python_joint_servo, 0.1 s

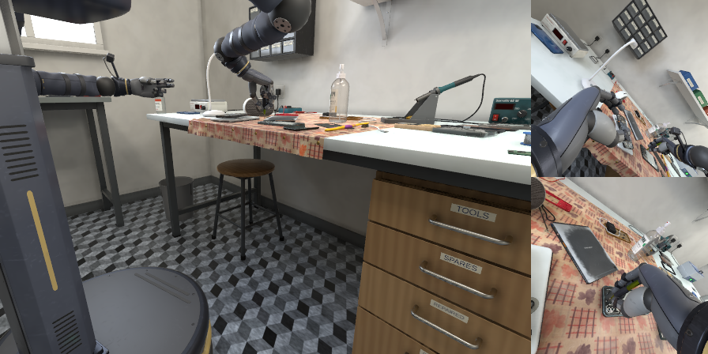R joints 55 30 -84 99 15 -97 107, 555 -159 817, 13 -8 -99, 78 -61 15, 3, tips 16 38 123, 24 57 126, 6 54 123, -10 42 57, -22 41 51. L joints -17 27 7 103 120 -36 -3, 470 230 905, 29 -96 0, -96 -29 0, 35, tips 15 -22 124, 24 -72 125, 6 -72 125, -10 -40 66, -22 -39 59. Torso joints 703. Base. Camera -283 -670 856, 82 49 -29, 52 -86 0
right.servo_j([0.968, 0.524, -1.460, 1.730, 0.263, -1.692, 1.876])
right.gripper.move(0.003)
right.move_thumb(0.016, 0.038, 0.123)
right.move_index(0.024, 0.057, 0.126)
right.move_middle(0.006, 0.054, 0.123)
right.move_ring(-0.010, 0.042, 0.057)
right.move_little(-0.022, 0.041, 0.051)
left.servo_j([-0.289, 0.464, 0.121, 1.802, 2.091, -0.633, -0.053])
left.gripper.move(0.035)
left.move_thumb(0.015, -0.022, 0.124)
left.move_index(0.024, -0.072, 0.125)
left.move_middle(0.006, -0.072, 0.125)
left.move_ring(-0.010, -0.040, 0.066)
left.move_little(-0.022, -0.039, 0.059)
torso.move(0.703)
base.move(0.000, 0.000, 0.000)

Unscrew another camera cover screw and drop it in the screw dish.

right.servo_j([0.988, 0.587, -1.516, 1.768, 0.260, -1.555, 1.799])
right.gripper.move(0.000)
right.move_thumb(0.017, 0.052, 0.118)
right.move_index(0.022, 0.046, 0.122)
right.move_middle(0.006, 0.052, 0.122)
right.move_ring(-0.011, 0.042, 0.056)
right.move_little(-0.021, 0.041, 0.051)
left.servo_j([-0.285, 0.466, 0.117, 1.799, 2.088, -0.630, -0.049])
left.move_thumb(0.016, -0.022, 0.124)
left.move_index(0.024, -0.071, 0.125)
left.move_little(-0.021, -0.039, 0.059)
